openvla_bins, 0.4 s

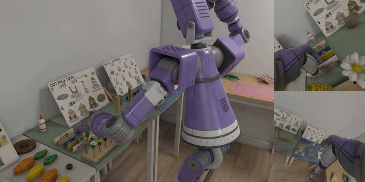R 369 -399 1492, 0 92 39, -68 -28 67, 96, tips 15 -12 123, 21 106 124, 4 106 125, -13 107 122. L -297 270 1314, -10 89 44, 85 31 -42, 14, tips 15 -32 124, 23 -61 126, 7 -61 125, -10 -40 66. Base. Camera 799, 0 -92 -39

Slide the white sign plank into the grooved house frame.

128 128 128 128 128 128 255 128 128 128 128 128 128 128 128 128 128 128 128 128 130 129 128 128 128 12 129 122 128 127 134 127 126 133 128 128 128 128 128 128 128
